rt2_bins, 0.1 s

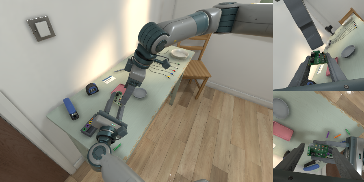R 691 -84 1000, 31 14 -94, -43 90 -1, 83. L 730 -76 955, 43 -90 0, -70 -34 -63, 44. Camera 453 230 1390, 37 -62 -69, -85 -53 3

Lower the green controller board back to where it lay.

0 131 130 124 128 128 128 90 128 128 128 128 128 128 187
